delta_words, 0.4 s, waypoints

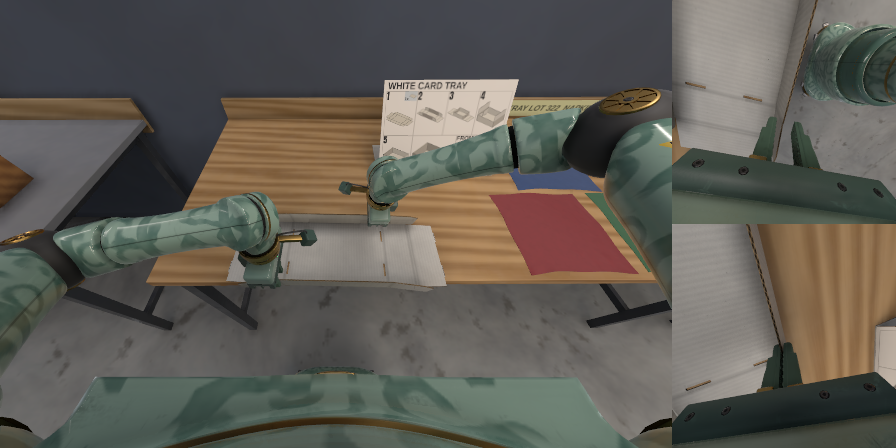R 102 509 392, -1 96 30, 2 -30 96, 2. L -133 475 198, -1 100 0, -1 0 -100, 22. Base. Head 0 54. Camera 571, 0 81 58, 100 0 0

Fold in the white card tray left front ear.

R right 1 down 8 near 15 tipaway 17 tipright 1 close 2 L left 42 down 1 near 19 tipaway 0 close 22 B500500500 E498500
